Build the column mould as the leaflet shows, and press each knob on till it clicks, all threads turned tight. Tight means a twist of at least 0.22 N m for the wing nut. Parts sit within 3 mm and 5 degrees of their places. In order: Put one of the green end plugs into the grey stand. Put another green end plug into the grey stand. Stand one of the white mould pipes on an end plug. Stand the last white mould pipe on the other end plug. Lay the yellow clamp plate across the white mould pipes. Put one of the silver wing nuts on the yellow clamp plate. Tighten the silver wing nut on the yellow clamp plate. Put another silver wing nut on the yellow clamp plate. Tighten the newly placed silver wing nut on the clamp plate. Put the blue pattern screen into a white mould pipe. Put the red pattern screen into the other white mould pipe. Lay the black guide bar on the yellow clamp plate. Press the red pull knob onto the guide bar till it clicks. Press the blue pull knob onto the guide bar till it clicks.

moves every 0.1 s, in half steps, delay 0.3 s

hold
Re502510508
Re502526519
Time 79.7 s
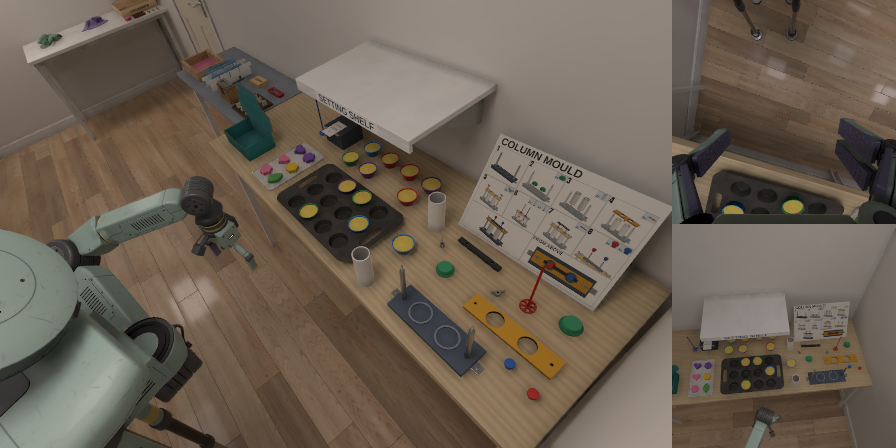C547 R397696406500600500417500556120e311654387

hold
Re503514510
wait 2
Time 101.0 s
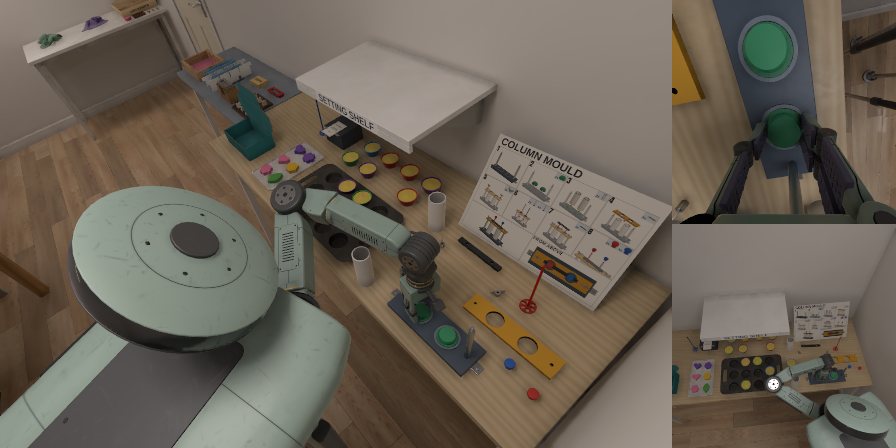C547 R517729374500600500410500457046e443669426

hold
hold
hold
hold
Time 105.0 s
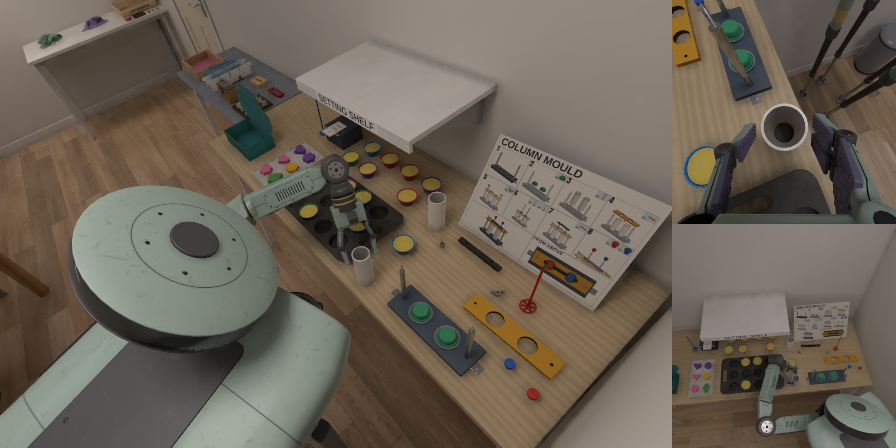C547 R482710408513587452404500474070e391671404

R500502500
hold
hold
R500500500500500500460
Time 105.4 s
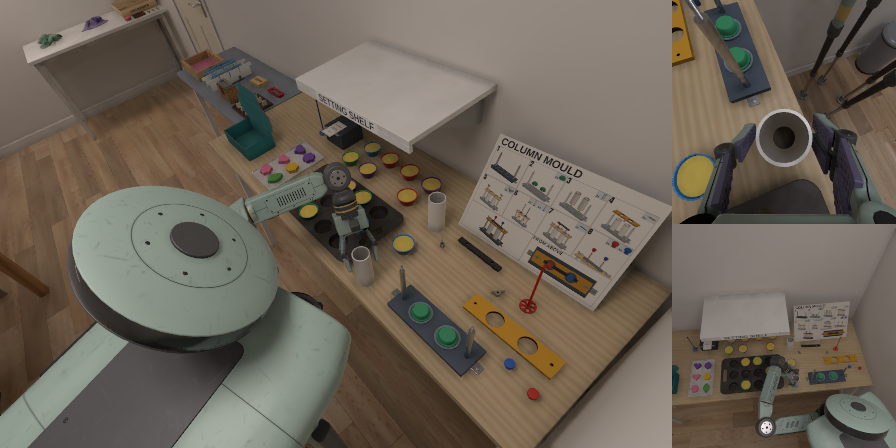C547 R482713407513587452404500474070e390672404

R500500500500500500460
R500500500500500500460
R500500500500500500460
R500500500500500500460
R500500500500500500460
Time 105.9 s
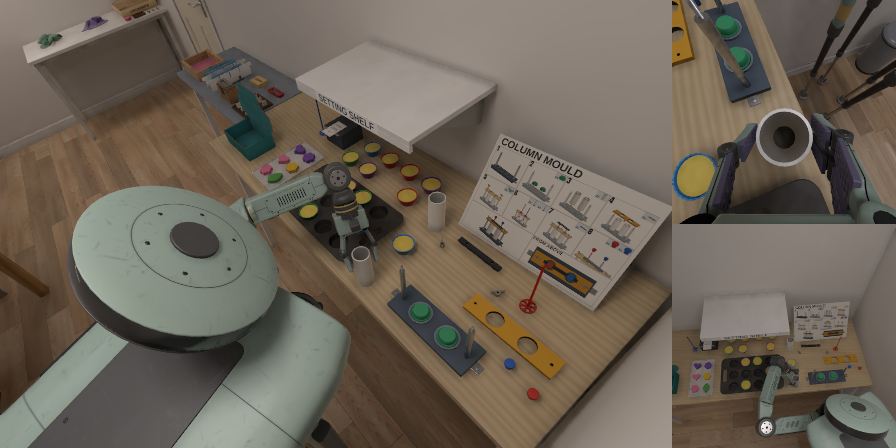C547 R482713407513587452404500473058e390672404

R500500500500500500490
R500500500500500500490
R499486498500500500490
R499460498
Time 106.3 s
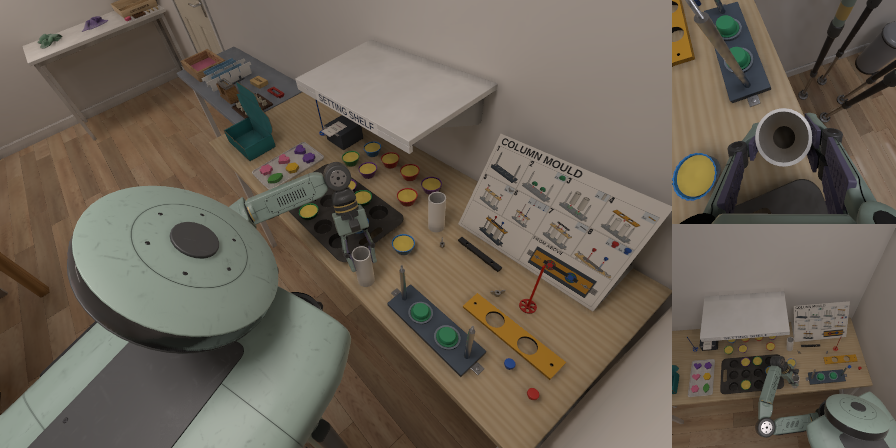C547 R482713407513587452404500474050e390672404

R503440488
R510434464500502500500
R518442436e509458491
R528454411498502501500e512456492
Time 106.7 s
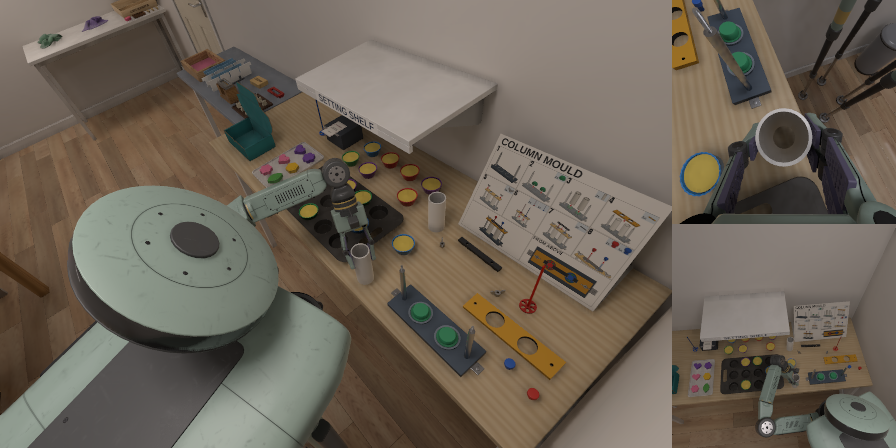C547 R482706406514587452404500473050e391669404

R538466398e519460498
R549472394e531466509
R562478402e551486533
R573482412e573492547
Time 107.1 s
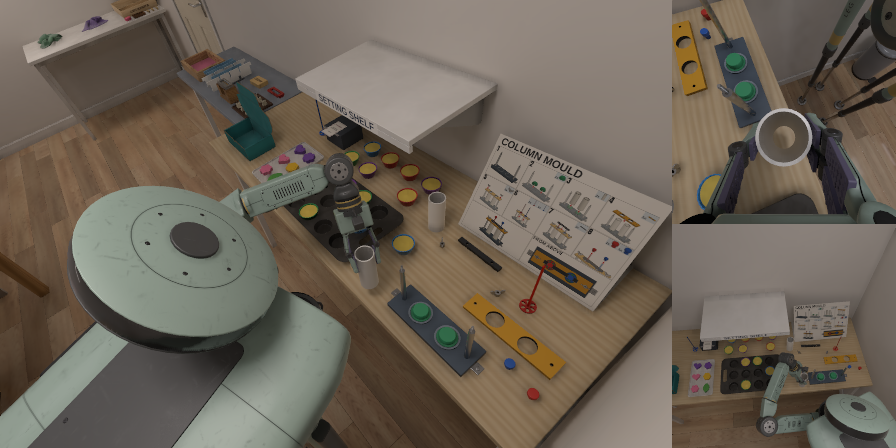C547 R488696389512587452403500475050e393660402

R586488419e597502560
R597496429e614506563
R603502437e623504554
R605504441499498498500e627502543
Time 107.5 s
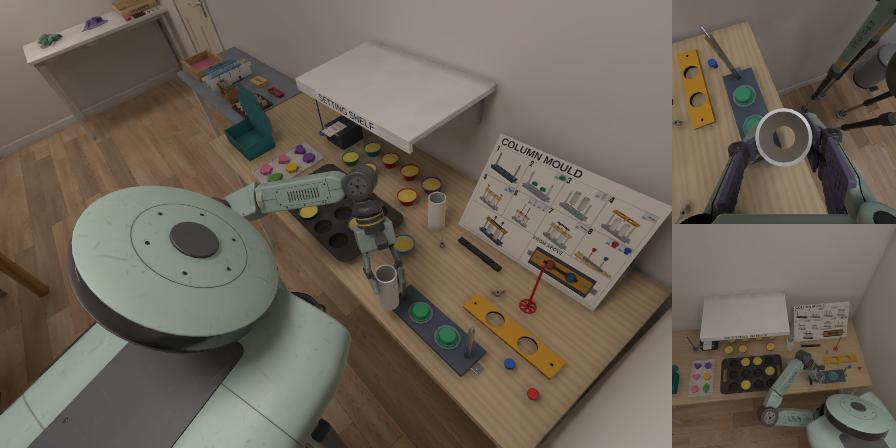C547 R502693371512587452403499475050e407657411

R598512446e623506534
R585524455e599504521
R559540470
R531548485
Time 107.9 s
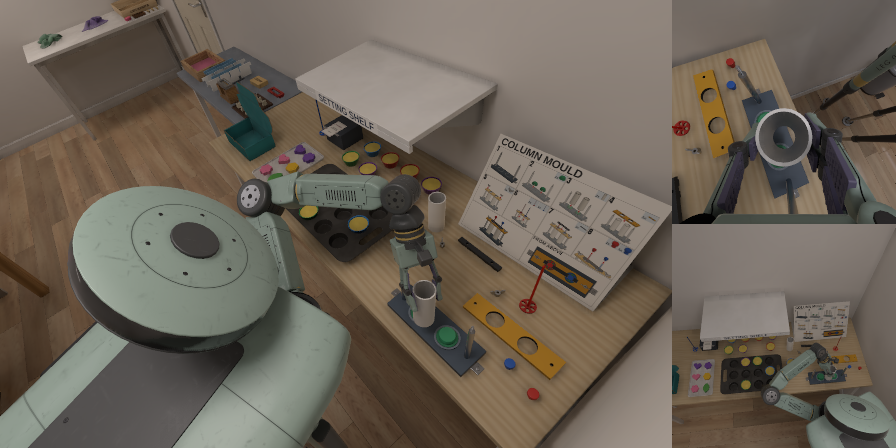C547 R523694359512587452403499475050e433657421

R511542495
R504522500499498498500
R500506500
hold
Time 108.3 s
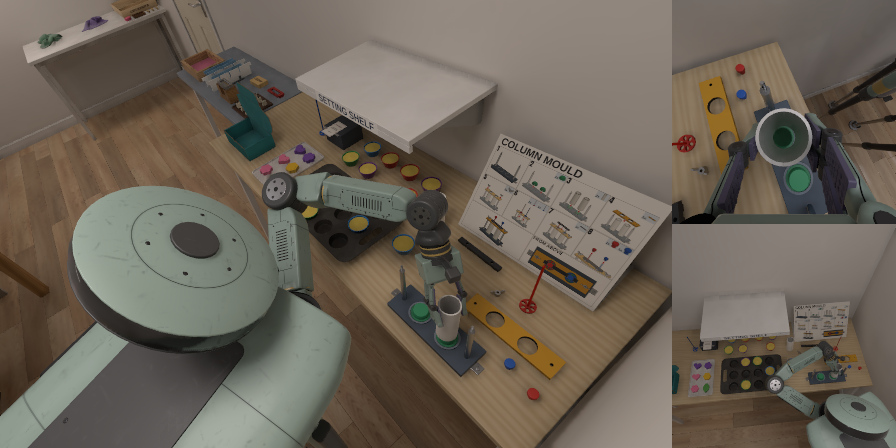C547 R531702355512587452403499474050e442659423

hold
R501504502
R502508504
R502514504
